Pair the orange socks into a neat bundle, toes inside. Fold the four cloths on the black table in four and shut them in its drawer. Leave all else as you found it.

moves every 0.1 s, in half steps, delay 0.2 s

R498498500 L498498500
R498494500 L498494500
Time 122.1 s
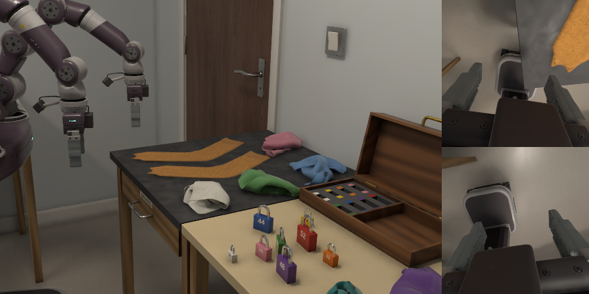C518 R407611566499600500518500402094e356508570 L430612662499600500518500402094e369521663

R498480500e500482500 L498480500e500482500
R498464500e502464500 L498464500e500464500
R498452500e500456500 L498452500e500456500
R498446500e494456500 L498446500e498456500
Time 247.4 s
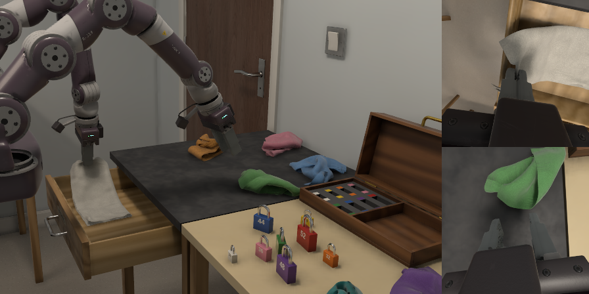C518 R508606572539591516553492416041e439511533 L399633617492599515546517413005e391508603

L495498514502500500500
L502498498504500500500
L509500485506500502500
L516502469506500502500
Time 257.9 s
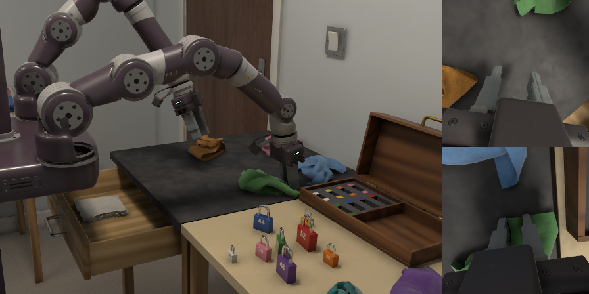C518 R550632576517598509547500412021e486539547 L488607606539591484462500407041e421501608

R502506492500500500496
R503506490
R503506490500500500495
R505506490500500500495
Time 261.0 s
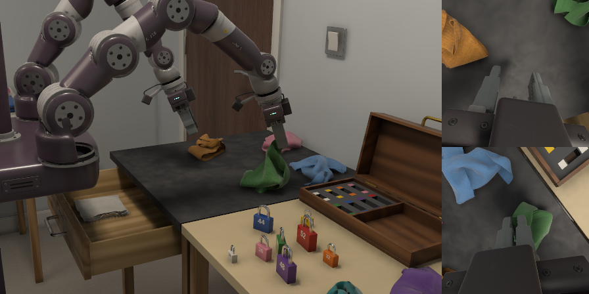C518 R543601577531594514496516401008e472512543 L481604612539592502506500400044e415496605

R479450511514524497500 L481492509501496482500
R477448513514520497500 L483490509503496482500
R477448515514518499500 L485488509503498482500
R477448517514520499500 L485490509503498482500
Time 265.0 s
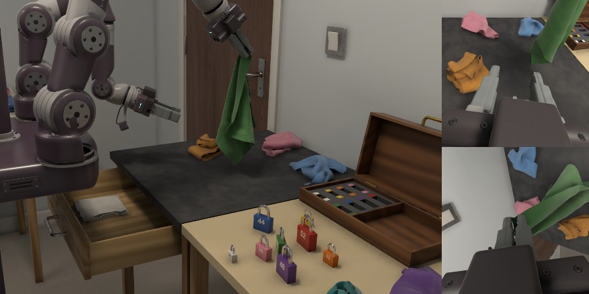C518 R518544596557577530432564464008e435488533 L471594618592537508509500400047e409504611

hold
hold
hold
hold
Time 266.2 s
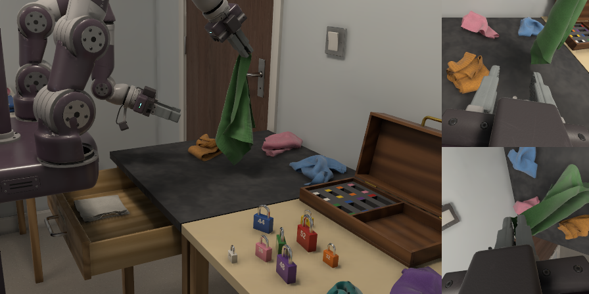C518 R518544596557577530432564464008e435488533 L470594618592537508509500400047e409504611

hold
hold
hold
hold
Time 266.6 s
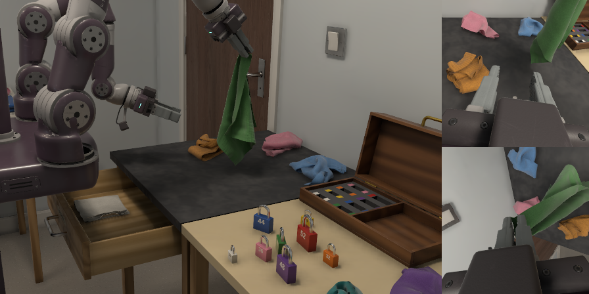C518 R518544596557577530432564464008e435488533 L471594618592537508509500400047e409504611

hold
hold
hold
hold
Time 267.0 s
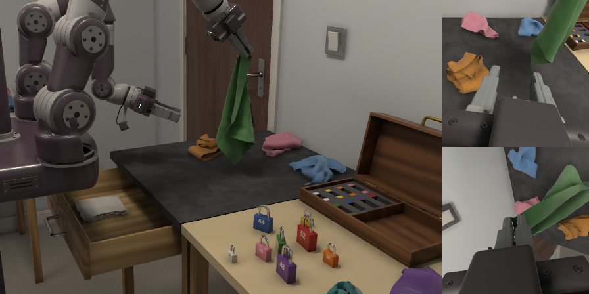C518 R518544596557577530432564464008e435488533 L471594618592537508509500400047e409504611

L516496467500494498496
L533494438500486496492
L538494428502482494500
L538494430502482494497
L538494436500484494500
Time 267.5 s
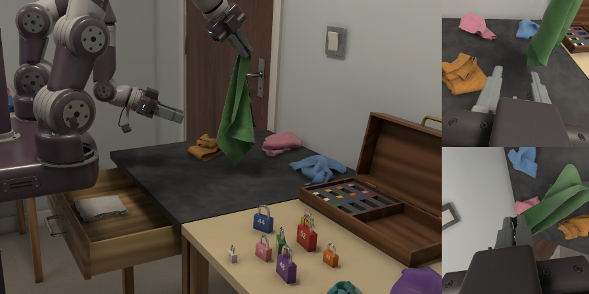C518 R518544596557577530432564464008e435488533 L474594612592536513514500401039e412504603

L537494444500484494497
L537496450502480494500
L537496454502478494500
L536498460500478496500
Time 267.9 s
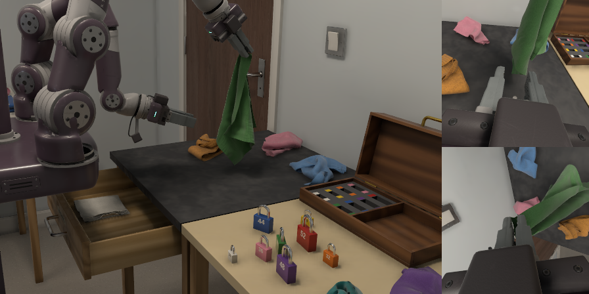C518 R518544596557577530432564464008e435488533 L484593597591531527529500404033e416508584

L536498466500480496500
L521498479500488496500
L504498494500496498497
hold
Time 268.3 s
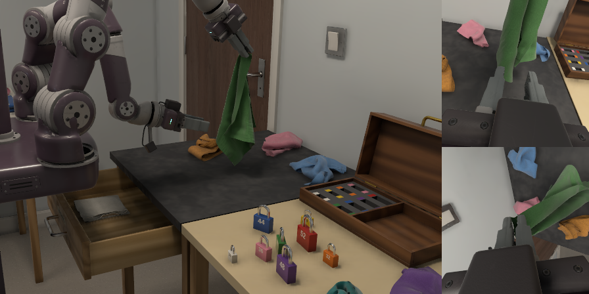C518 R518544595557577530432564464008e435488533 L492593589587528540542500409033e419512576

hold
hold
hold
hold
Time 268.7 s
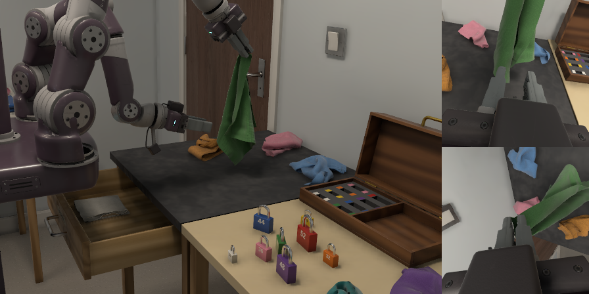C518 R518544595557577530432564464008e435488533 L492593588586527542544500410030e419513575

hold
L496498500
hold
L496498500
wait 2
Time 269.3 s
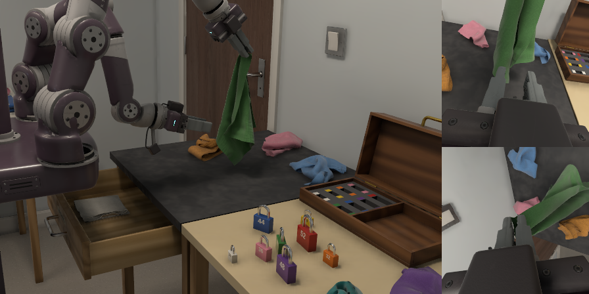C518 R518544595557577530432564464008e435488533 L492593588587527542544500410030e419513575

L516508507500500500497
L533516512500500500495
L537518512
L533516512
L528512510
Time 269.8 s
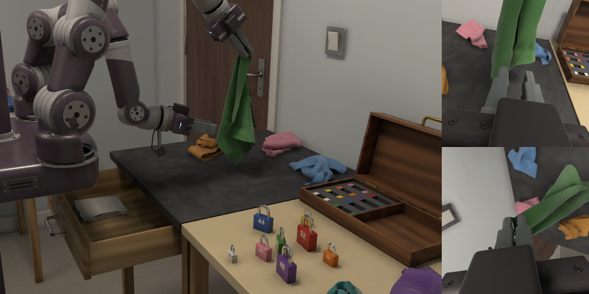C518 R518544595557577530432564464008e435488533 L498596590586528542544500410025e424516576

L524508509
L523506511
L521504513
L517504513
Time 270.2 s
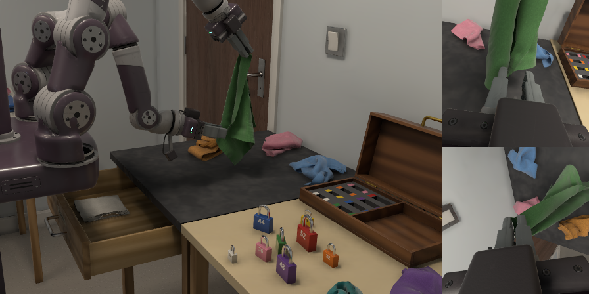C518 R518544595557577530432564464008e435488532 L504599592586528542544500410025e427519577

L513502511
L506500504
L500498502
hold
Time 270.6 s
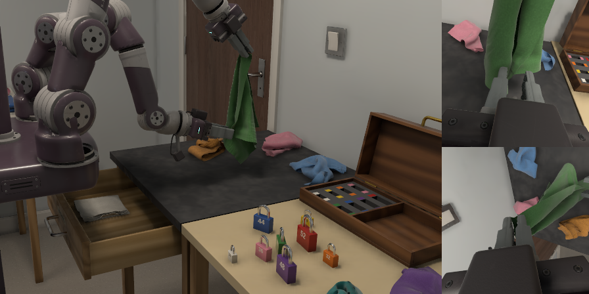C518 R518544595557577530432564464008e435488532 L508600594586528542544500410025e430521579

hold
hold
hold
hold
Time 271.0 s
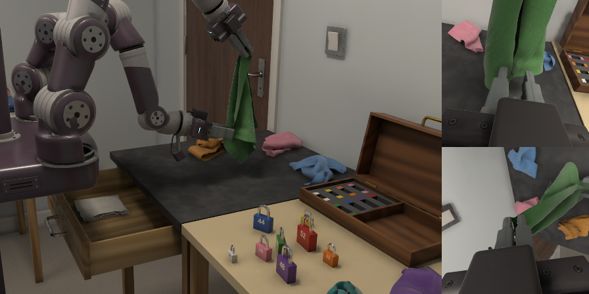C518 R518544595557577530432564464008e435488532 L508600594586528542544500410025e430521579

hold
hold
hold
hold
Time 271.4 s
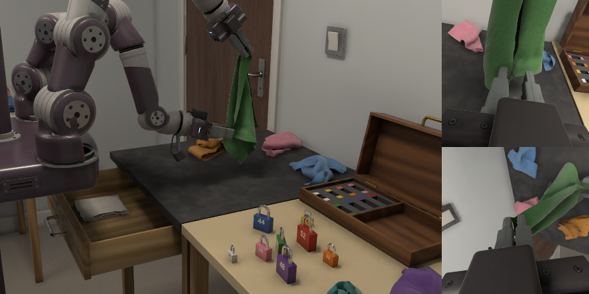C518 R518544595557577530432564464008e435488532 L508600594586528542544500410025e430521579

hold
hold
hold
hold
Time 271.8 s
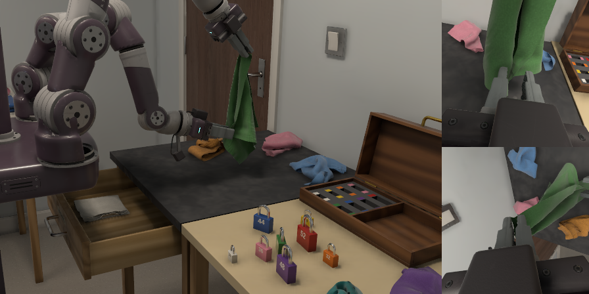C518 R518544595557577530432564464008e435488532 L508600594586528542544500410025e430521579

hold
hold
L496498504500500500492
L494498508500500500485
L493498512
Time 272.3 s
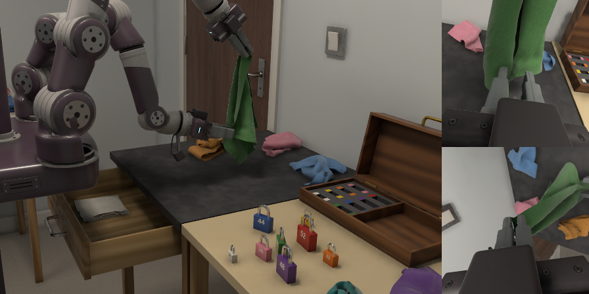C518 R518544595557577530432564464008e435488532 L508600595586528542544500410017e430521579

L495498512500500500495
L495498510
L493498510
hold
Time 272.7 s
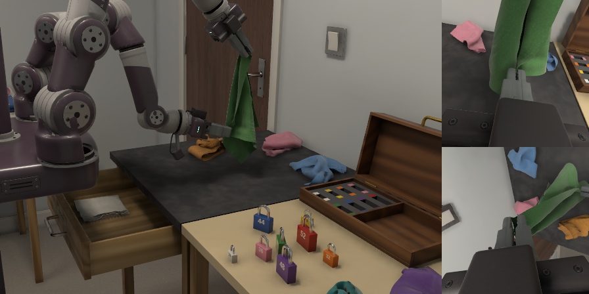C518 R518544595557577530432564464008e435488532 L507600597586528542544500410002e430520581

hold
hold
hold
hold
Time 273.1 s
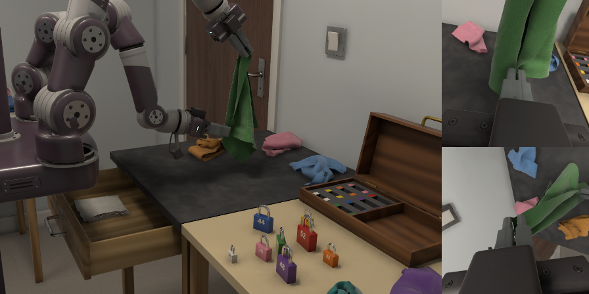C518 R518544595557577530432564464008e435488532 L507600598586528542544500410002e429520581

hold
hold
hold
R494498494502504500500 L486488499506512502500
R493498490504508502500 L472478500510524507500
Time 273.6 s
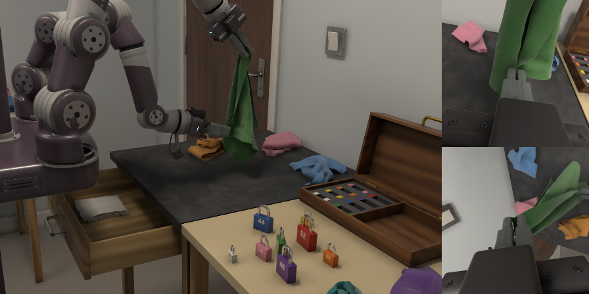C518 R518544595557577530432564464008e435488532 L507600598586528542544500410002e429520581

R489498489506508502500 L466476502512528509500
R489500487506508504500 L468476502512528509500
R491500487504510504500 L470476504514528507500
R491500487504510504500 L470476506514528507500
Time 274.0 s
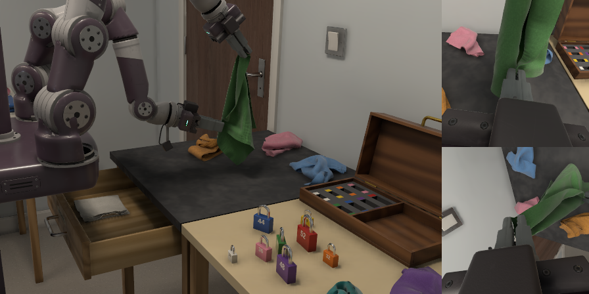C518 R517544593557577530429564470008e433487531 L501595598592530527525510404002e423513587

R489502487504508502500 L469476508512528507500
R487502487504508502500 L469474510514526505500
R485500487504508504500 L469474510514526505500
R485500487504510504500 L471474510514524507500
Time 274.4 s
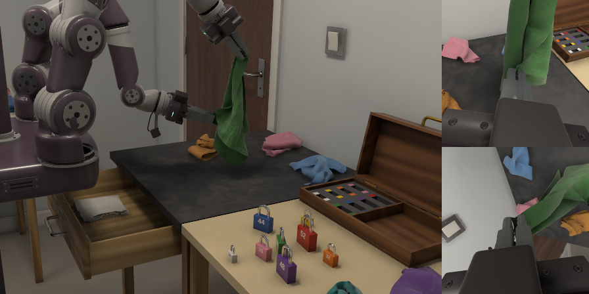C518 R515545591557577528426563477008e432487529 L495590599594532512506519402002e418507594

R485502487504510504500 L471474514518516509500
R485506487504508504500 L469474518521508513500
R481508485502508504500 L469474522521504515500
R479508483502508504500 L469474524521502517500
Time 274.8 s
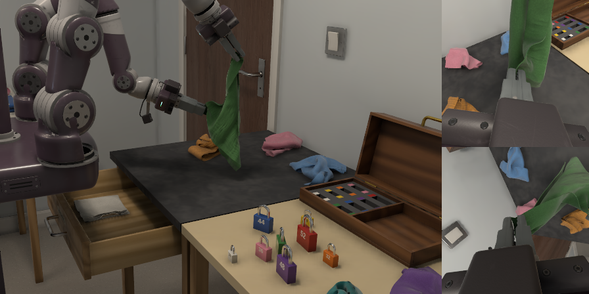C518 R512546588556578527422561484008e430486528 L489585602593537502490531405002e409500600

R479512483502508506500 L468472528521502517500
R479514483504508506500 L470472530519502517500
R477514485502508506500 L472472531517502519500
R477514487502508506500 L472474529517502519500
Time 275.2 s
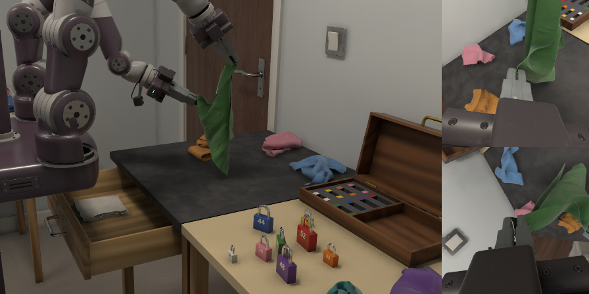C518 R508549584555580525419558491008e427485525 L481579609587549507482545412002e394492601

R478514491502510504500 L474474529517502521500
R478516493502510504500 L478474527515504521500
R480514493502508506500 L481476523513504521500
R480514495504508506500 L483478519513506521500e474488497
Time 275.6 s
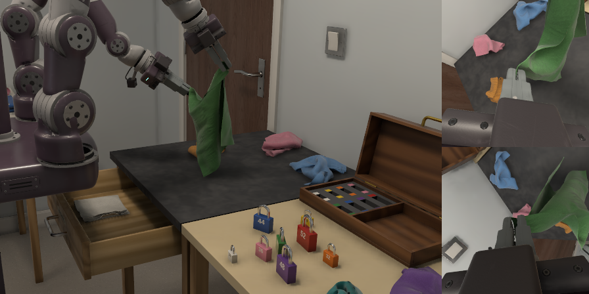C518 R503552582553582522417555498008e425485524 L476573615579560512472552419002e383488601

R480516495504510504500e498498498 L483478517513508521500e484486499
R480518495502510504500e496502500 L483480521511508521500e490488499
R482518497502510506500e498504500 L483482521511508521500e490490499
R482516497502510506500e498504500 L485480519511510521500e492494500
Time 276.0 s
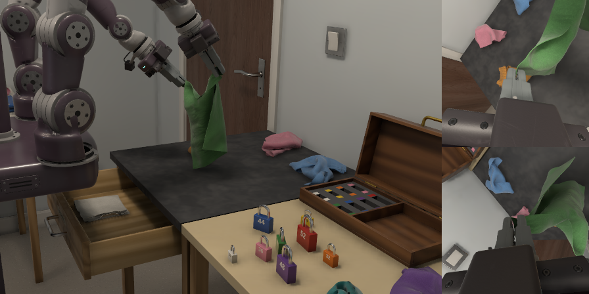C518 R499556581552583520415552505008e424484523 L472569619569571514460554426002e378485601

R482516497502510504500 L485480515509510521500
R482516499502510504500 L487482513507510520500
R482518501502508506500 L489482513507512520500
R484518501502508506500 L489484513507512520500
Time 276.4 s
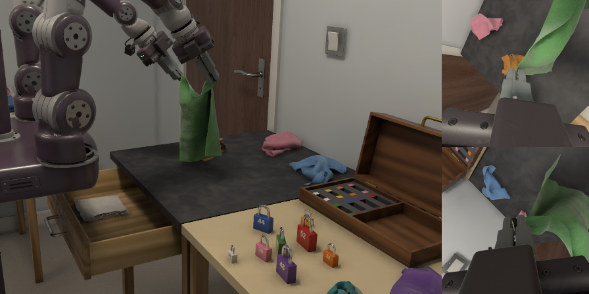C518 R496560581550585518414549511007e424485523 L470565622560579514447552432002e377485600

R490510501 L494490508505506512500
R494502500500502500500 L498496502502502504500
hold
hold
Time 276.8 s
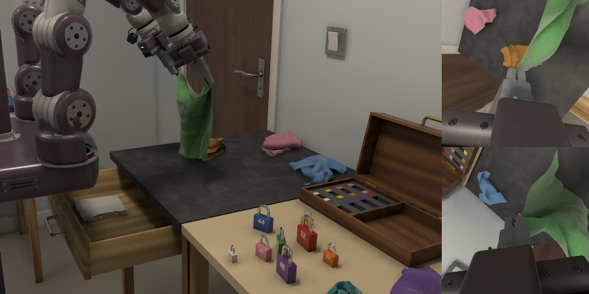C518 R493563581549586516413547516003e424485524 L468563625551585513437547438002e377484601

hold
hold
L500498498
L502500498
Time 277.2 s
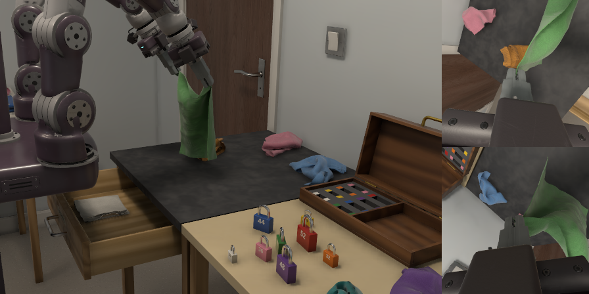C518 R493563581549586516413547516003e424485524 L468563625551585513437547438002e377484601

hold
hold
hold
hold
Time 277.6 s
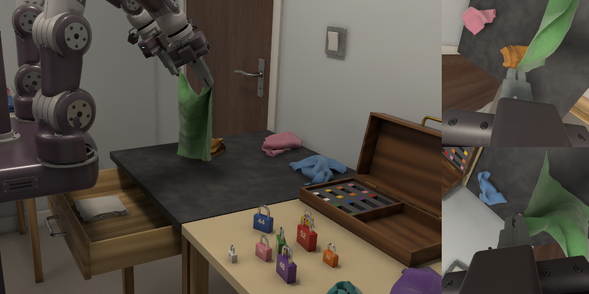C518 R493563581549586516413547516003e424485524 L469563624551585513437547438002e378485601

hold
hold
hold
hold
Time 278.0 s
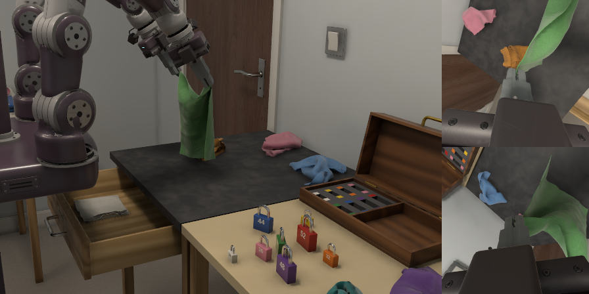C518 R493563581549586516413547516003e424485524 L469563624551585513437547438002e378485601

hold
hold
hold
hold
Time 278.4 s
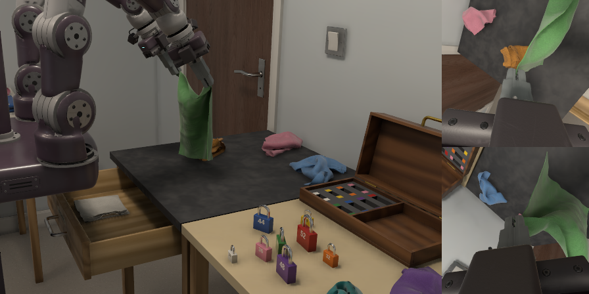C518 R493563581549586516413547516003e424485524 L469563624551585513437547438002e378485601

hold
hold
hold
hold
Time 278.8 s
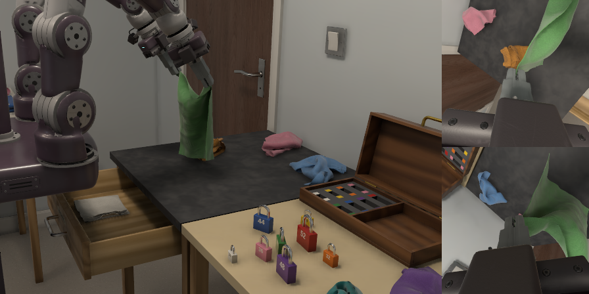C518 R493563581549586516413547516003e424485524 L469563624551585513437547438002e378485601

hold
R498500498510506507500 L496498500502502500500
R498502496519514513500 L496500500506504502500
R496500494521516513500 L496500500506504502500
R496500494521516513500 L496500500504504502500
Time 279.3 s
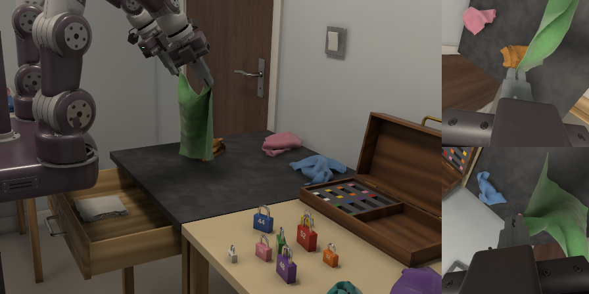C518 R493563581547587518412543521003e424485523 L468563625551585514437548439002e378484601

R498500494521516515500 L494502500504506502500
R498500496521516515500 L496502500506506502500
R496500496521516515500 L496500500506504502500
R496502494521516515500 L496500500504504502500
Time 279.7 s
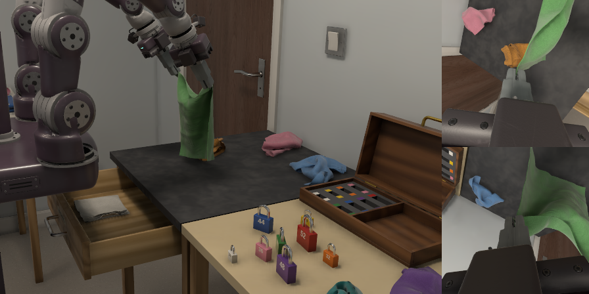C518 R493563580541588526412530536003e423485522 L468564625550585514434549443002e378484601

R498500496521516513500 L494502500504504502500
R498500496521516515500 L494502500506504502500
R496502496519518519500 L496500500506504502500
R496502496517520521500 L496500502504504502500
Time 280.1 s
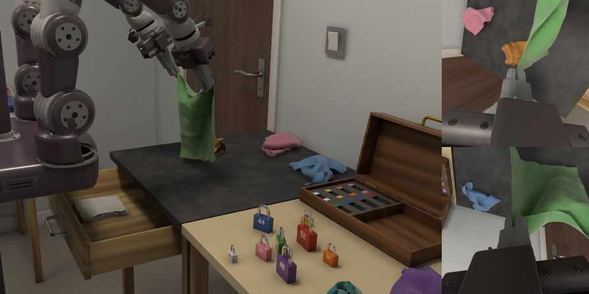C518 R492564579535587536415514551003e422485520 L467564625549586516431550447002e378484601

R496502494515522523500 L496500502504504504500
R496502494515524523500 L496502500504504504500
R496502496515524523500 L496502500504504502500
R496502496513522521500 L496502500504504502500
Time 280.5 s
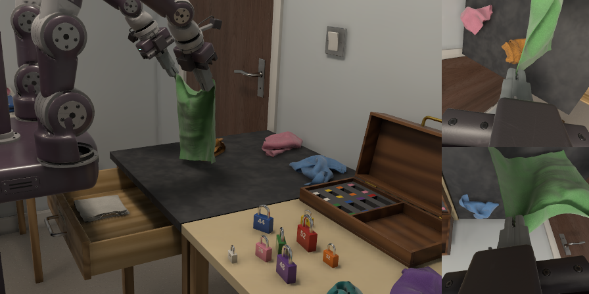C518 R492565578527586543425491565003e424485520 L466564625548586518428550452002e378485601

R498500496515522521500 L494500500504504502500
R498500496515522523500 L494500502504504502500
R498500496515522523500 L496500502504504502500
R498500498513520521500 L496500500504504502500
